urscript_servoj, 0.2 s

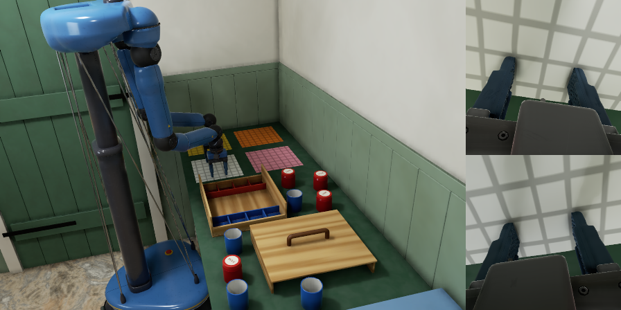R joints -28 -2 84 0 -82 -50, 372 -59 13, 0 0 -100, 98 -21 0, 61. L joints -18 0 82 0 -81 -84, 407 108 13, 0 0 -100, -98 22 0, 61. Torso joints 819. Base. Camera -207 -1708 955, 34 83 -44, 91 -41 -8
servoj([-0.4927, -0.0380, 1.4632, -0.0011, -1.4264, -0.8678]) # right
rq_move(91) # right
servoj([-0.3183, -0.0011, 1.4227, -0.0003, -1.4221, -1.4700]) # left
rq_move(90) # left
set_torso([0.819])
set_base([0.000, 0.000, 0.0000])

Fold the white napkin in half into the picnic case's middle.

servoj([-0.4928, -0.0363, 1.4539, -0.0014, -1.4195, -0.8676]) # right
rq_move(92) # right
servoj([-0.3178, 0.0013, 1.4140, 0.0000, -1.4162, -1.4707]) # left
rq_move(92) # left
